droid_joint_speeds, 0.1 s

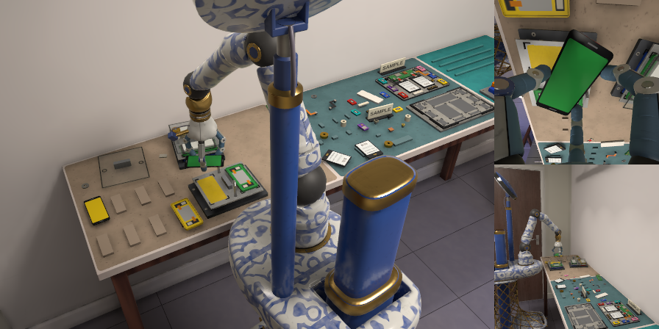R joints -8 13 3 121 -1 46 46, 426 73 132, 1 1 -100, 82 -57 0, 70, tips 0 -44 146, 37 20 146, -37 22 147. Torso joints 550. Base. Camera -598 571 1046, 65 -41 -64, -56 -83 -4

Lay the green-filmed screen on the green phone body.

[0.07, -0.21, -0.33, 0.34, 0.09, -0.12, 1.06, 0.61, 0.000, 0.000, 0.000, 0.000, 0.000, 0.000, 0.000, 0.000, 0.000, 0.000, 0.000, 0.000, 0.00]
